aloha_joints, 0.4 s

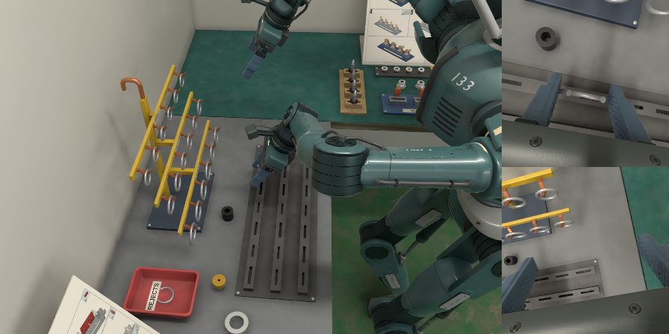R joints 120 52 -111 111 -98 72 -116, 524 -235 296, 50 -3 -87, -7 -100 -1, 110. L joints 95 7 -116 94 -119 63 -84, 509 -28 101, 50 -4 -87, -7 -100 1, 51. Torso joints 413. Base. Camera 459 794 969, 5 -70 -72, -100 -4 -4
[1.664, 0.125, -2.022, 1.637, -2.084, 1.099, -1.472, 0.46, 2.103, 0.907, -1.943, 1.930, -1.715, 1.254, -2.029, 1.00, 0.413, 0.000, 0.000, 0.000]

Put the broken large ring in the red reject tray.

[1.718, 0.402, -2.071, 1.762, -2.102, 1.007, -1.603, 0.41, 2.103, 0.906, -1.943, 1.931, -1.715, 1.255, -2.028, 1.00, 0.413, 0.000, 0.000, 0.000]
